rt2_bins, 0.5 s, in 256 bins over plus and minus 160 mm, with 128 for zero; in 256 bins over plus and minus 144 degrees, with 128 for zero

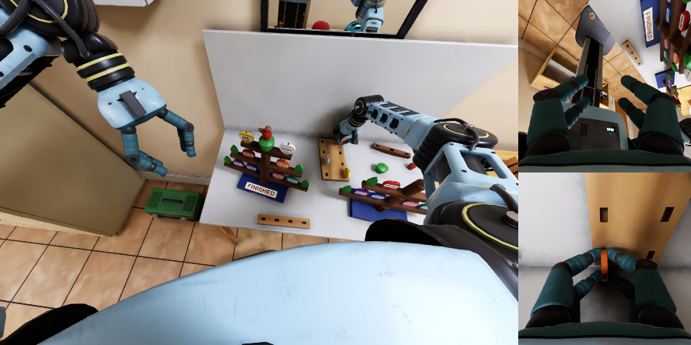R 545 -513 42, 17 -5 -98, 32 95 0, 1, tips 19 -9 130, 19 8 131, -19 9 130, -19 -9 130. L 343 97 390, -37 -20 -91, 48 -88 0, 43, tips 19 29 131, 19 -30 131, -19 -30 131, -19 29 131. Base. Head -14 60. Camera 119 -17 661, 48 -12 -87, -24 -97 0

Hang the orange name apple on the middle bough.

0 128 128 145 128 128 128 255 128 128 129 128 128 128 128 128 128 128 128 128 128 128 128 128 128 128 157 128 128 128 128 128 128 128 128 128 128 128 128 128 128 128 128 128
